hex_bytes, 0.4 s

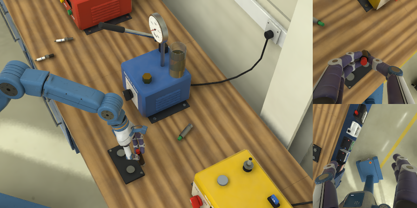R -368 1159 329, 22 97 7, -50 17 -85, 126, tips 0 -75 146, 12 74 147, -12 74 147. L -70 1330 765, 34 92 -20, -24 -12 -96, 10, tips 0 14 145, 12 -14 146, -12 -12 146. Camera 2345, 0 80 59, 100 0 0

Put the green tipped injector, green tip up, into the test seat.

8008008008008008000008008008008008008008008008006DB8B47FC9485E484DFFF800800800800800800800800800
